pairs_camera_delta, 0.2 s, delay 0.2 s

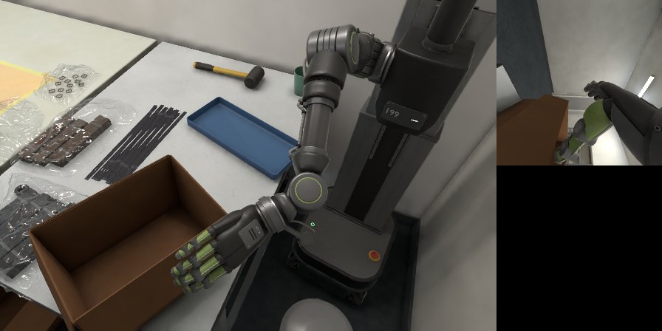R -81 161 577, -80 28 52, -38 44 -82, 83, tips 17 -18 107, 25 115 100, 6 117 105, -11 117 100, -32 108 82. Camera 797, 2 -66 -75

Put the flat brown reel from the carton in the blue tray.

position x=-32 y=-10 z=-23 rotation rx=-8.8 ry=-3.6 rz=-9.0 thumb thumb_x=+0 thumb_y=+0 thumb_z=+0 index index_x=+0 index_y=+0 index_z=+0 middle middle_x=+0 middle_y=+0 middle_z=+0 ring ring_x=+0 ring_y=+0 ring_z=+0 little little_x=+0 little_y=+2 little_z=-2
